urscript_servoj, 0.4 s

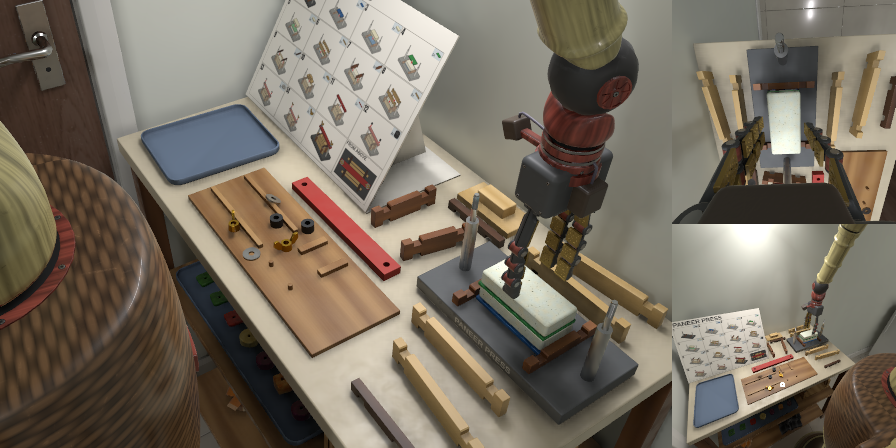R joints 5 37 31 84 4 27 73, 626 -42 112, 1 3 -100, -99 -15 -1, 63. Torso joints 404. Camera 140 -510 732, 32 69 -66, 91 -42 0
servoj([0.0858, 0.6492, 0.5377, 1.4674, 0.0672, 0.4770, 1.2759])
rq_move(133)
set_torso([0.404])

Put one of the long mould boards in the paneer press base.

servoj([0.1161, 0.7657, 0.4625, 1.3111, 0.0312, 0.5993, 1.2841])
rq_move(210)
